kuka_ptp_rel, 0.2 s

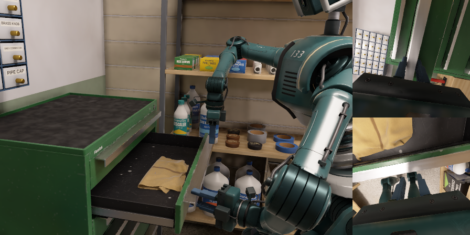R joints 103 44 -123 126 -97 66 -100, 347 -169 885, 0 0 -100, 1 -100 0, 30. L joints 40 53 -117 112 -79 -76 39, 363 170 823, 94 -34 0, 0 0 -100, 24. Torso joints 404. Base. Camera 289 932 1265, 17 -95 -26, -98 -19 3

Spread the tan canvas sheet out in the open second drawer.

L: PTP_REL {A1 -0.41, A2 0.20, A3 -0.18, A4 0.28, A5 -0.43, A6 -0.38, A7 -0.14}
L: GRIP(0.0)
